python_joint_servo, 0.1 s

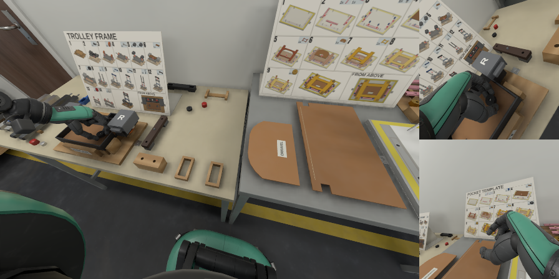R joints 3 40 40 117 108 -63 4, 471 -324 987, 26 84 -48, 90 -2 44, 17, tips 15 24 124, 15 69 126, 7 43 74, -10 40 66, -21 39 60. L joints -39 59 60 110 94 -69 -35, 390 498 825, -1 0 -100, -91 42 1, 20, tips 19 -31 124, 24 -66 124, 6 -66 124, -10 -40 63, -21 -39 57. Torso joints 157. Base. Head 14 40. Camera 183 21 1187, 57 19 -80, 24 -97 -6
right.servo_j([0.044, 0.700, 0.693, 2.046, 1.884, -1.107, 0.068])
right.gripper.move(0.017)
right.move_thumb(0.015, 0.024, 0.124)
right.move_index(0.015, 0.069, 0.126)
right.move_middle(0.007, 0.043, 0.074)
right.move_ring(-0.010, 0.040, 0.066)
right.move_little(-0.021, 0.039, 0.060)
left.servo_j([-0.673, 1.027, 1.054, 1.921, 1.637, -1.202, -0.603])
left.gripper.move(0.020)
left.move_thumb(0.019, -0.031, 0.124)
left.move_index(0.024, -0.066, 0.124)
left.move_middle(0.006, -0.066, 0.124)
left.move_ring(-0.010, -0.040, 0.063)
left.move_little(-0.021, -0.039, 0.057)
torso.move(0.157)
base.move(0.000, 0.000, 0.000)
head.move(0.249, 0.692)

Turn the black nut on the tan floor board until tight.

right.servo_j([0.045, 0.701, 0.693, 2.047, 1.883, -1.107, 0.069])
right.move_index(0.015, 0.069, 0.125)
right.move_middle(0.006, 0.043, 0.074)
right.move_little(-0.021, 0.039, 0.059)
left.servo_j([-0.662, 1.035, 1.045, 1.899, 1.668, -1.214, -0.658])
left.gripper.move(0.023)
left.move_thumb(0.017, -0.030, 0.123)
left.move_index(0.024, -0.067, 0.125)
left.move_middle(0.006, -0.069, 0.124)
left.move_ring(-0.009, -0.040, 0.063)
